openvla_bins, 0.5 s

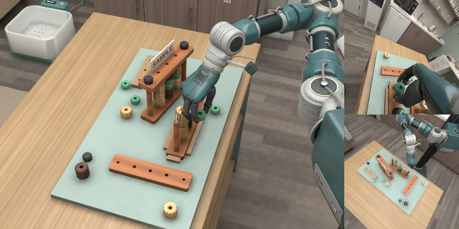R 75 -1 1220, 0 69 72, -74 49 -46, 27, tips 15 22 125, 24 64 126, 6 64 125, -10 42 56, -22 41 51. Base. Camera 1064, 0 -69 -72

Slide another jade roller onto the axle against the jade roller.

113 86 150 129 175 177 30 128 128 128 128 128 128 128 128 128 128 128 128 128 128 128 128 128 128
